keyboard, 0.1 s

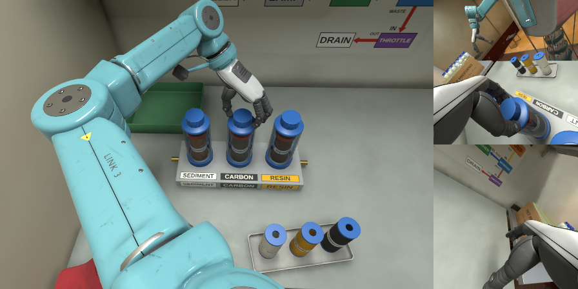R 513 413 138, 0 100 0, 53 0 85, 96, tips 15 -12 123, 21 106 124, 4 106 125. L 50 456 400, 0 100 0, -90 0 44, 51, tips 15 -14 124, 21 -80 126, 4 -80 125. Base. Camera 671, -2 82 58, 100 2 0

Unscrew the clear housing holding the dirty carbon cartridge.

L> r1 e11 x3 thumb 0 -3 0 index 0 2 0 middle 0 2 0
